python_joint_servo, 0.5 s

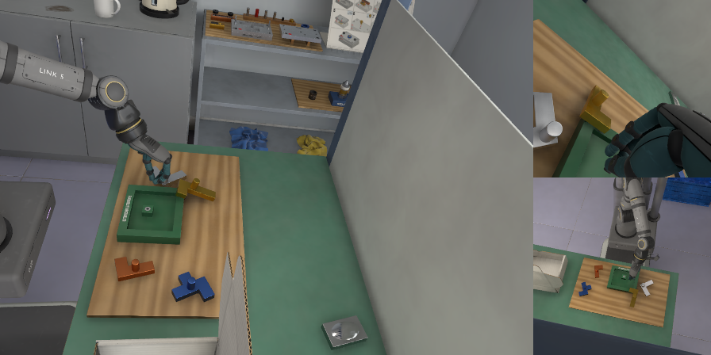R joints -22 -6 0 122 -37 45 65, 432 82 88, -5 -4 -100, 93 -36 -3, 0, tips 13 33 105, 20 44 106, 6 43 105. Torso joints 424. Camera 471 -629 739, 22 73 -65, 97 -14 18
arm.servo_j([-0.382, -0.098, 0.008, 2.133, -0.650, 0.777, 1.138])
arm.gripper.move(0.000)
arm.move_thumb(0.013, 0.033, 0.105)
arm.move_index(0.020, 0.044, 0.106)
arm.move_middle(0.006, 0.043, 0.105)
torso.move(0.424)

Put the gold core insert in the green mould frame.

arm.servo_j([-0.372, 0.019, -0.015, 1.959, -0.540, 0.845, 1.002])
arm.gripper.move(0.031)
arm.move_thumb(0.012, 0.016, 0.104)
arm.move_index(0.021, 0.064, 0.107)
arm.move_middle(0.005, 0.063, 0.105)
